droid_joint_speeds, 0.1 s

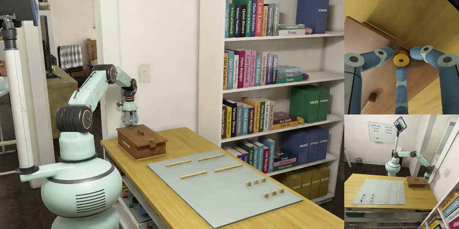R joints 39 59 52 4 64 46, 516 -424 919, 0 0 -100, 7 -100 0, 30, tips 0 -23 147, 20 12 146, -20 11 147. Torso joints 304. Base. Camera -1493 242 1586, 87 -41 -28, -43 -90 -1

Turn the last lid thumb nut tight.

[0.00, 0.00, 0.01, 0.00, -0.01, -2.03, 0.79, 0.000, 0.000, 0.000, 0.000, 0.000, 0.000, 0.000, 0.000, 0.000, 0.000, 0.000, 0.000, 0.00]
